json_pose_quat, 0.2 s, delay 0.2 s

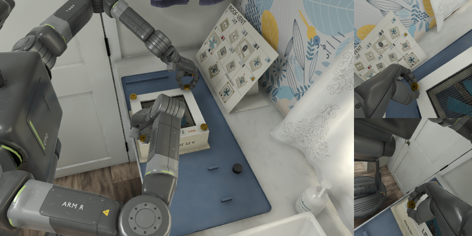R 324 47 113, 1 -1 -100, -61 79 -1, 17, tips 14 31 124, 24 63 125, 6 63 125, -10 40 61, -21 40 56. L 500 288 114, -1 0 -100, -99 -16 1, 17, tips 16 -31 124, 23 -64 125, 6 -63 125, -10 -40 62, -21 -39 56. Base. Camera 354 -525 822, 9 67 -74, 99 -12 2
{"right": {"position": [0.324, 0.047, 0.113], "rotation": [0.002, -0.325, 0.946, -0.004], "gripper": 0.017, "thumb": [0.014, 0.031, 0.124], "index": [0.024, 0.063, 0.125], "middle": [0.006, 0.063, 0.125], "ring": [-0.010, 0.040, 0.061], "little": [-0.021, 0.040, 0.056]}, "left": {"position": [0.500, 0.288, 0.114], "rotation": [0.003, 0.760, -0.650, -0.001], "gripper": 0.017, "thumb": [0.016, -0.031, 0.124], "index": [0.023, -0.064, 0.125], "middle": [0.006, -0.063, 0.125], "ring": [-0.010, -0.040, 0.062], "little": [-0.021, -0.039, 0.056]}, "base": [0.000, 0.000, 0.000]}

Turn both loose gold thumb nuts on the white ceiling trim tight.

{"right": {"position": [0.323, 0.047, 0.113], "rotation": [0.002, -0.018, 1.000, -0.004], "gripper": 0.002, "thumb": [0.016, 0.042, 0.121], "index": [0.022, 0.056, 0.123], "middle": [0.006, 0.058, 0.123], "ring": [-0.010, 0.040, 0.058], "little": [-0.021, 0.041, 0.052]}, "left": {"rotation": [0.001, 0.517, -0.856, -0.001], "gripper": 0.002, "thumb": [0.016, -0.043, 0.120], "index": [0.022, -0.058, 0.123], "middle": [0.006, -0.055, 0.122], "ring": [-0.009, -0.041, 0.057], "little": [-0.020, -0.040, 0.052]}}
